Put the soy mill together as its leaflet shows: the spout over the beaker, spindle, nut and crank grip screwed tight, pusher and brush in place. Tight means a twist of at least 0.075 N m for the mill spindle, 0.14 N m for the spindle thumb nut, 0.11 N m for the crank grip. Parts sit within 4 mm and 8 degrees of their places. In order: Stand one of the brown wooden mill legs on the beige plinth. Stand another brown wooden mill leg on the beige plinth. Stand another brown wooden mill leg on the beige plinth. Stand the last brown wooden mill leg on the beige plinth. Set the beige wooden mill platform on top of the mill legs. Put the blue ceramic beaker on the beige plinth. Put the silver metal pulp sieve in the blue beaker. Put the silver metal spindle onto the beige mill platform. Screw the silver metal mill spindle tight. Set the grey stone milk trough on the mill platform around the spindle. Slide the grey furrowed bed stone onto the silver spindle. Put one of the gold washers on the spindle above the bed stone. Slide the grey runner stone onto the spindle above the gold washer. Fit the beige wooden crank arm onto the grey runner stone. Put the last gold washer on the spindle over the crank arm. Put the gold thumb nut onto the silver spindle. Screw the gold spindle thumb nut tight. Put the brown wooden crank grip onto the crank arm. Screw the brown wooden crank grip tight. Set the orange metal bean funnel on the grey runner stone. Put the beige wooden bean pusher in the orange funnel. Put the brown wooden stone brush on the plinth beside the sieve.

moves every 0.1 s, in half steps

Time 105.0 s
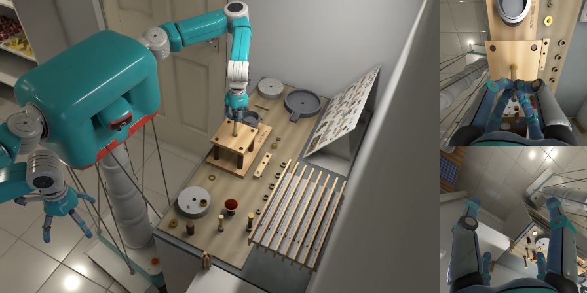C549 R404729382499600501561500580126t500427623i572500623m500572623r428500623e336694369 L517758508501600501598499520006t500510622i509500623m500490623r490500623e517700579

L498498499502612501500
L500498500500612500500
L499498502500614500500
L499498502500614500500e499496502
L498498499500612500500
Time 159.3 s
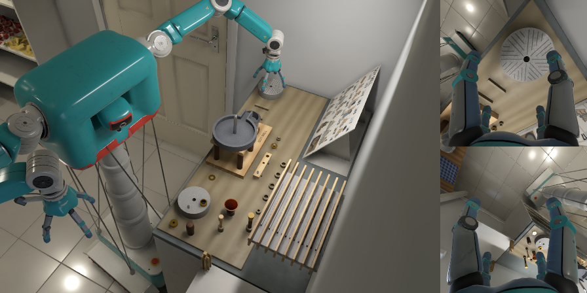C549 R404728382499600501561500580126t500427623i572500623m500572623r428500623e336694369 L561794603499600499546502589126t500573624i573500623m500427623r427500623e499701607

L522550563e525544481
L513544538503500499500e521540483
L509528516
L500512507501500498500
hold
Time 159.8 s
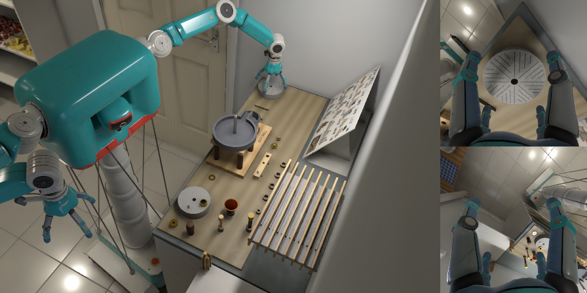C549 R404729382499600501561500580126t500427623i572500623m500572623r428500623e336694369 L564802610500600500546500589126t500573624i573500623m500427623r427500623e503710604

hold
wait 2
L500498500
L502498501
hold
L501498498
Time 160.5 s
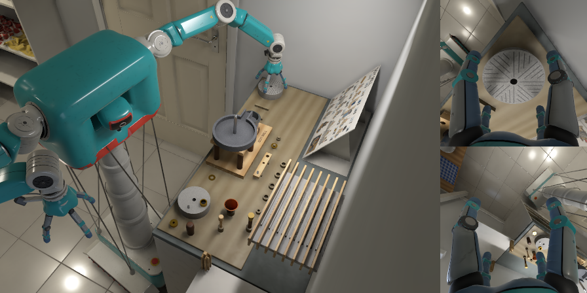C549 R404729382499600501561500580126t500427623i572500623m500572623r428500623e336694369 L564802611500600500546500589126t500573624i573500623m500427623r427500623e503710604

hold
hold
L497512501
L497526501t500496500i496500500m500505500r505500500
L498528499t500495500i495500500
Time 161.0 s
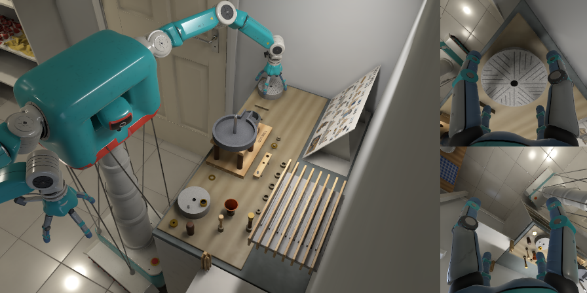C549 R404729382499600501561500580126t500427623i572500623m500572623r428500623e336694369 L564805610500600500546500589126t500572624i572500624m500428623r428500623e504712603

L500522500m500505500r505500500
L499512502t500497500i496500500m500505500r504500500
Lt500497500i496500500m500505500r504500500
L499498502i496500500m500505500r504500500
Lt500499500i496500500m500499500r499500500
Lt500493501i489500502m500512502r512500502
Lt500476503i464500501m500537500r538500501
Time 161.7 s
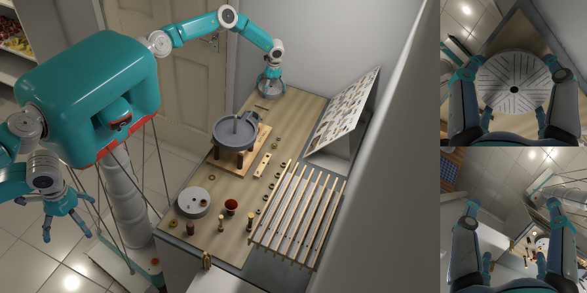C549 R404729382499600501561500580126t500427623i572500623m500572623r428500623e336694369 L564809610500600500546500589118t500566624i564500623m500435623r434500623e505715603

Lt500460499i443500492m500559490r560500491
Lt500456497i438500487m500563486r564500487
L500494500
L500478500i440500487m500561486r564500487
L498456496
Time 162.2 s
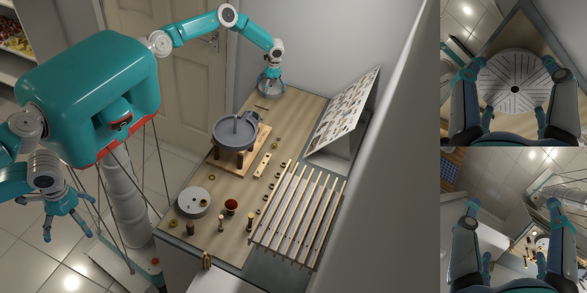C549 R404728382499600501561500580126t500427623i572500623m500572623r428500623e336694369 L564807610499600500546500589113t500565624i561500624m500439624r435500623e504714603

L494430484
L485410468
L479412457
L475422447
L474432442
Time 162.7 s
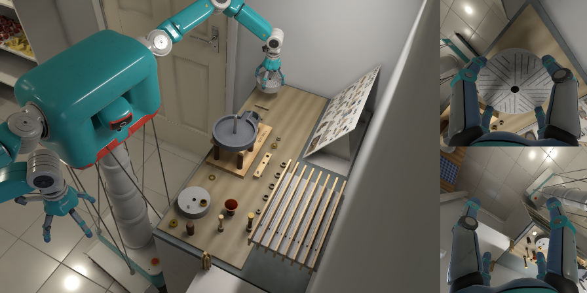C549 R404728382499600501561500580126t500427623i572500623m500572623r428500623e336694369 L559788599500600500546500589113t500565624i561500624m500439624r436500623e498698608

L472436438
L469442436
L468444433m499561486
L469446431i440501487m499561486
L468448430i440501487m498561486
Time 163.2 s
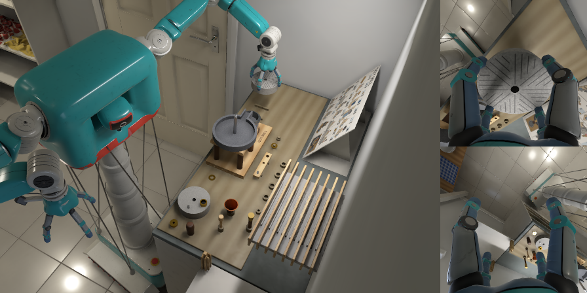C549 R404728382499600501561500580126t500427623i572500623m500572623r428500623e336694369 L551775581500600501546499589113t500565624i561500624m500439624r436500623e493690610

L468448430i440501487m498561486
L468450430i440501487m498561486r564501487
L468450430i440501487m498561486r564501487
L466450432i440501487m498561486r564501487
L466450432i440501487m498561486r564501486
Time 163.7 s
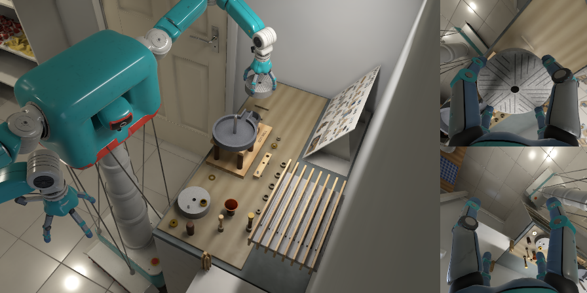C549 R404728382499600501561500580126t500427623i572500623m500572623r428500623e336694369 L542763562500600501546499589113t500565624i561500624m500439624r436500623e493688609

L466450429i440501487m498561486r564501486
L466450429i440501487m498561486r564501486
L468448430i440501487m497560486r564501486
L468450430i441501487m497560486r565501486
L466450432i441501487m497561486r565501486
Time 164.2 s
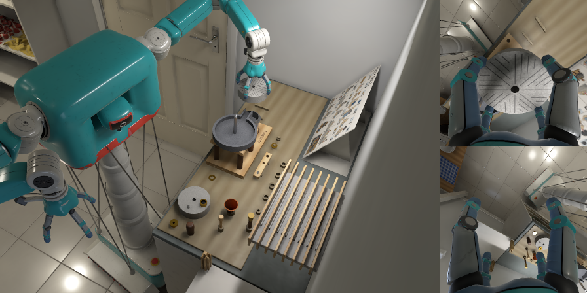C549 R404728382499600501561500580126t500427623i572500623m500572623r428500623e336694369 L534752542500600501546499589113t500565624i561500624m500439624r436500623e498689605

L466450432i441501487m497560486r565501486
L466450432i441501487m497560486r565501486e533504462
L466452429i441502487m497560486r565501486e536500454
L464454428i441502487m497560486r565502486
L464458428i441502487m497560486r565502486
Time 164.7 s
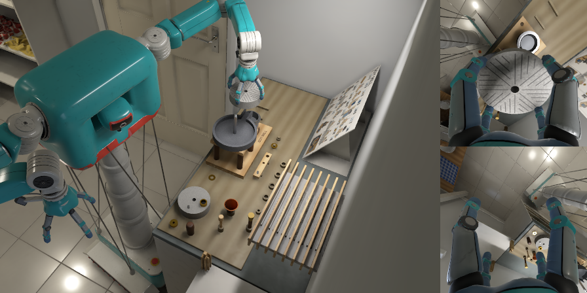C549 R404728382499600501561500579126t500427623i572500623m500572623r428500623e336694369 L525741523500600501546499589113t500565624i561500624m500439624r436500623e508691594

L466464429i441502487m497560486r565502486
L466478432i441502487m496560486r565502486
L470496441i441502487m496560486r565502486
L480512462i441502487m496560486r565502486
L488520482i441502487m496560486r565502486
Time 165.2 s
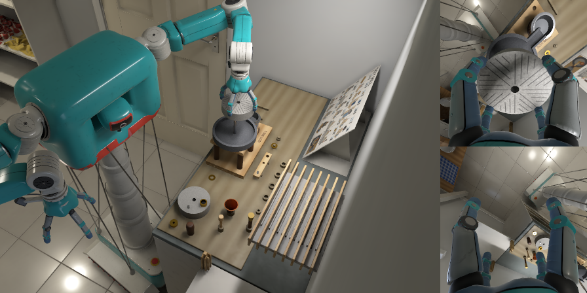C549 R404729382499600501561500580126t500427623i572500623m500572623r428500623e336694369 L518741508500600501546499589113t500565624i561500624m500439624r436500623e516694580

L493512496i441502487m496560486r565502486
L497498501i441502488m496560486r565502486
Li441502488m496560486r565502486
Li441502488m496560486r565502486
L497492501i441502488m496560486r565502486
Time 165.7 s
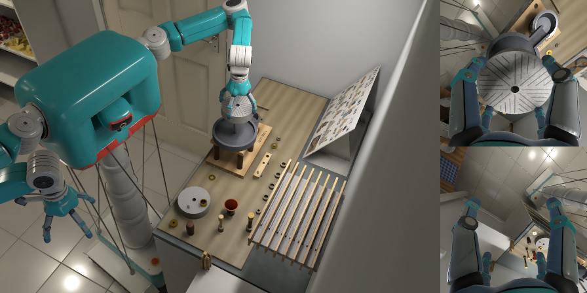C549 R404729382499600501561500580126t500427623i572500623m500572623r428500623e336694369 L518743507500600500546500589113t500565624i561500624m500439624r436500623e517695579

Li441502488m496560486r565502486
Li441502488m496560486r565502486
L494490501i441502488m496560486r566502486
Li442502488m496560486r566502485
Li442502488m496560486r566502485
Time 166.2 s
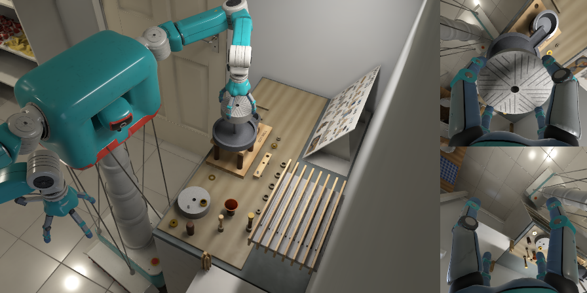C549 R404729382499600501561500580126t500427623i572500623m500572623r428500623e336694369 L518743507500600500546500589113t500565624i561500624m500439624r436500623e517695579

Li442502488m496560486r565502486
Li442502488m496560486r565502486
L496492502i442502488m495560486r566502485
L493494503i442502488m495560486r566502485
L493496503i442502488m495560486r566502485
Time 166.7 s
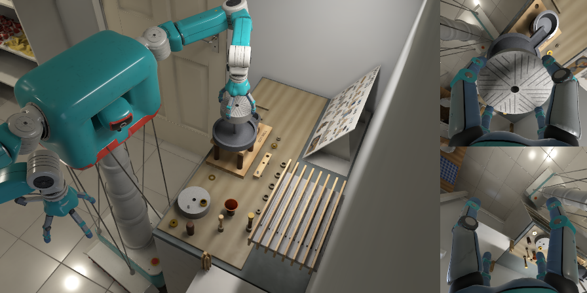C549 R404729382499600501561500580126t500427623i572500623m500572623r428500623e336694369 L517743507500600500546500589113t500565624i561500624m500439624r436500623e516695579

L493496503t499456497i442502488m495560486r565502486
L494498501t499456497i442503488m495560486r565502486
L494500501t499456497i442503488m495559486r566502485
L496502499t499456497i442503488m495559486r566502485
L497502501i442503488m495559486r566502485
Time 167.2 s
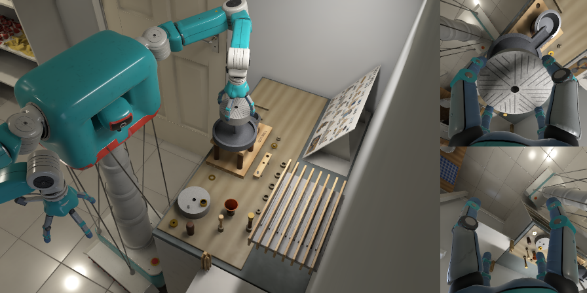C549 R404729382499600501561500580126t500427623i572500623m500572623r428500623e336694369 L517746507500600500546500589113t500565624i561500624m500439624r436500623e517696579

L497502501t499456497i442503489m495559487r565503486
L498502503t499456497i443503489m495559487r565503486
L496502502t499456497i443503489m495559487r566503486
L497500501t499456497i443503489m495559487r566503485
L497500501t499456497i443503489m495559487r566503485
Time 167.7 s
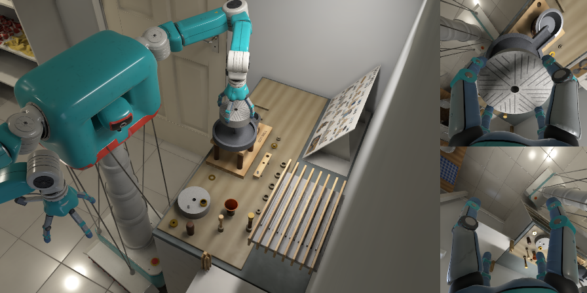C549 R404729382499600501561500580126t500427623i572500623m500572623r428500623e336694369 L517749507500600500546500589113t500565624i561500624m500439624r436500624e517697579

L497502501t499456497i443503489m495559487r565503486
L497500501t499456497i443503489m495559487r565503486
Lt499456497i443503489m495559487r566503486
Lt499456497i443503489m495559487r566503485
Lt499456497i443503489m495559487r566503485
Lt499456497i443503489m494559487r565503486
Lt499456497i443503489m494559487r565503486
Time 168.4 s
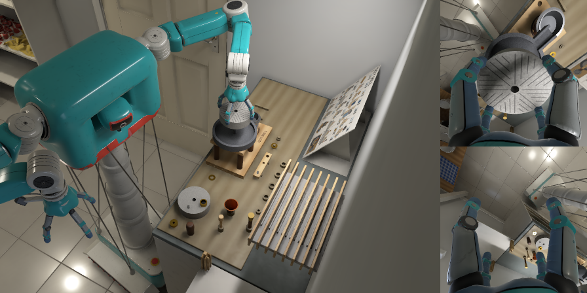C549 R404729382499600501561500580126t500427623i572500623m500572623r428500623e336694369 L517750507500600500546500589113t500565624i561500624m500439624r436500624e517698579

Lt499456497i443503489m494559487r566503485
L499488502t499456497i444503489m494559487r566503485
Lt499456497i444503489m494559487r566503485
Lt499456497i444503490m494559487r565503486
Lt499456497i444503490m494559487r565503486
Lt499456497i444503489m494559487r566503485
L496492502t499456497i444503490m494559487r566503485
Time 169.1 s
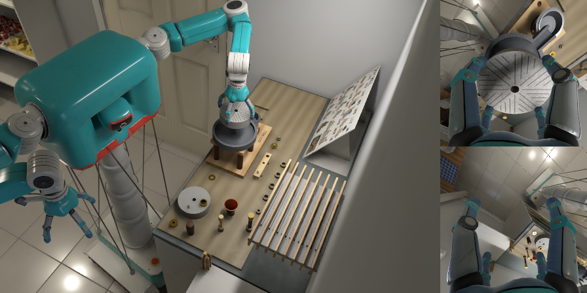C549 R404729382499600501561500580126t500427623i572500623m500572623r428500623e336694369 L517750508500600500546500589113t500565624i561500624m500439624r436500624e517698579

L496500502t499456497i444503490m494558487r566503485
L497510501t499456497i444503490m494558487r566503486
L497520501t499456497i444503490m494558487r566503486
L497528501t499456497i444503490m494558487r566503485
L497530501t499456497i444503490m494558487r565503486
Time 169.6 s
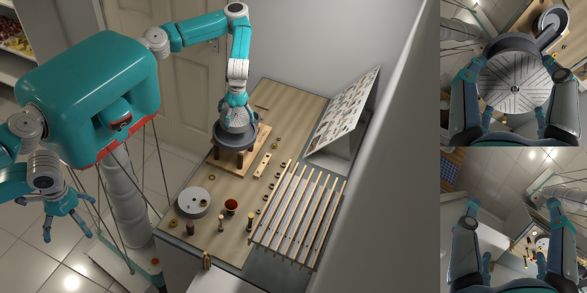C549 R404729382499600501561500580126t500427623i572500623m500572623r428500623e336694369 L517757508500600501546500589113t500565624i561500624m500439624r436500624e517700579

L496532502t499456497i444504490m494558487r565503486
L497532501t499456497i444504490m494558487r565503486
L497532501t499456497i445504490m494558487r566503485
L497528501t499456497i445504490m494558487r566503485
L496524502t499456497i445504490m493558487r565503486
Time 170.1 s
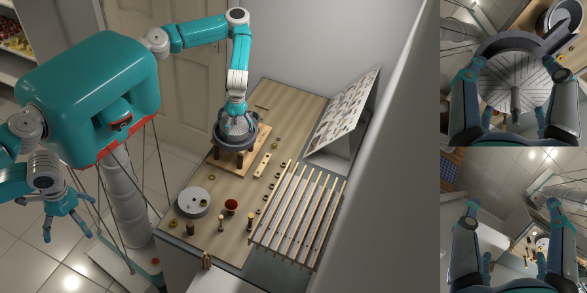C549 R404729382499600501561500580126t500427623i572500623m500572623r428500623e336694369 L517768508500600500546500589113t500565624i561500624m500439624r436500624e518705579

L497516501t499456497i445504490m493558487r565503486
L497508501t499456497i445504490m493558487r565503486
Lt499456497i445504490m493558487r566503485
Lt499456497i445504490m493558487r566503485
Li445504490m493558487r566504485
Lt499456497i445504491m493558488r565504486
L497496501t499466501i457503497m494546495r552503495
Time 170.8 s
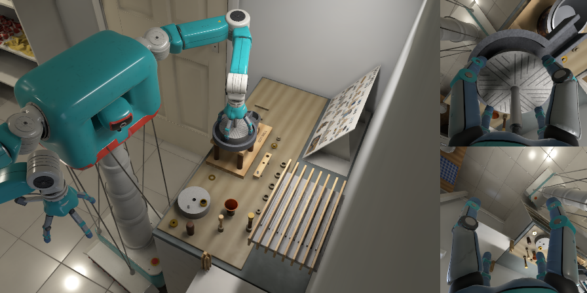C549 R404729382499600501561500580126t500427623i572500623m500572623r428500623e336694369 L517771508500600500546500589113t500565624i561500624m500438624r436500624e518707579

Lt499489502i485501502m498516502r518501503
Lt500501500i501500500m500499500r499500500
Lt500502500i502500500m500498500r498500500
Lt500503500i503500500m500497500r497500500
Lt500503500i503500501m500496501r497500501
Lt500507499i507500500m500493500r495500500
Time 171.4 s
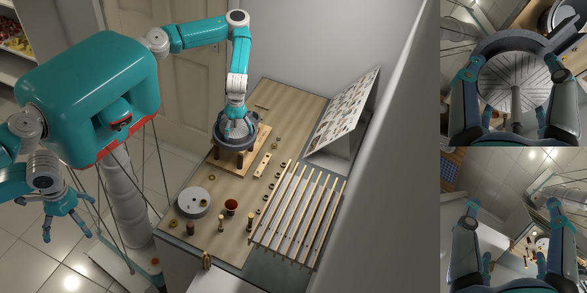C549 R404729382499600501561500580126t500427623i572500623m500572623r428500623e336694369 L517771507500600500546500589122t500569624i566500624m500434624r431500623e518707579

Lt500505500m500494500
Lt500502500i504500499m500496499
Lt500499500i502500499
hold
hold
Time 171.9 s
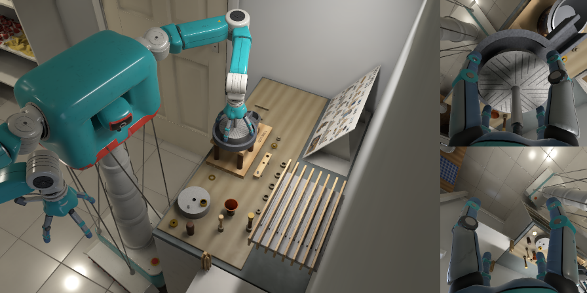C549 R404729382499600501561500580126t500427623i572500623m500572623r428500623e336694369 L517771508500600500546500589126t500573623i572500623m500428623r427500623e518707579

L499496502
L499484502
L499470502e498480499
L500456500
L498448499
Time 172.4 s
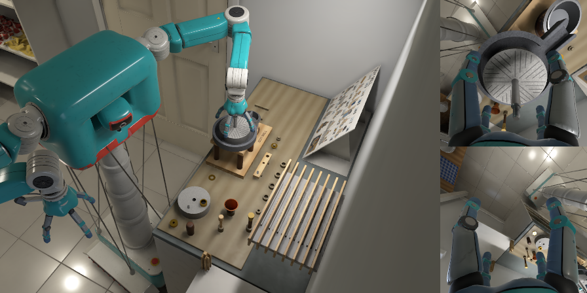C549 R404729382499600501561500580126t500427623i572500623m500572623r428500623e336694369 L517764507500600500546500589126t500573623i573500623m500428623r427500623e518704579

L499452502
L499464502
L499480502
hold
hold
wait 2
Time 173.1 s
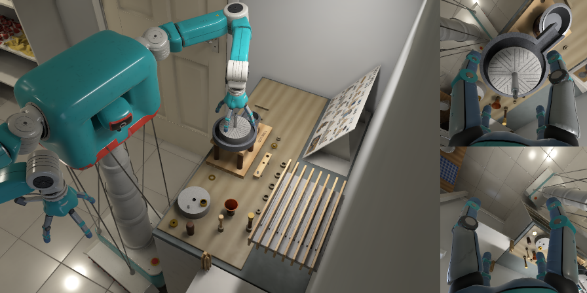C549 R404729382499600501561500580126t500427623i572500623m500572623r428500623e336694369 L517758508500600500546500589126t500573623i573500623m500428623r427500623e517701580

hold
L500500500
hold
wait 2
Le499490502
Le497472498
